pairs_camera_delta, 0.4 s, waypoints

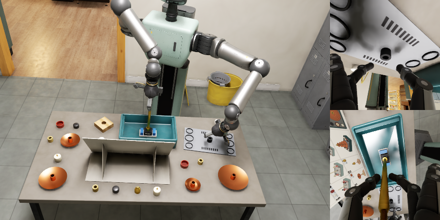R -80 -21 1589, -10 76 65, 11 -64 76, 18, tips 0 -20 145, 23 98 133, 0 16 147, -23 100 131. L 269 142 1699, -28 33 90, -91 20 -36, 52, tips 0 36 145, 23 -100 132, 0 -34 147, -23 -102 129. Base. Camera 1245, 9 -76 -65

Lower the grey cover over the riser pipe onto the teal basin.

R: position x=+1 y=+0 z=+0 rotation rx=-0.2 ry=+2.1 rz=+1.6 grip=-18 thumb thumb_x=+0 thumb_y=+5 thumb_z=+0 index index_x=+0 index_y=+4 index_z=-4 middle middle_x=+0 middle_y=-6 middle_z=+0 ring ring_x=+0 ring_y=+2 ring_z=-1 | L: position x=-2 y=+23 z=+20 rotation rx=-0.1 ry=+0.0 rz=+0.0 grip=-31 thumb thumb_x=+0 thumb_y=-14 thumb_z=+0 index index_x=+0 index_y=-3 index_z=-3 middle middle_x=+0 middle_y=+15 middle_z=+0 ring ring_x=+0 ring_y=-1 ring_z=+0 | base forward=+0 left=+0 turn_left=+0.0
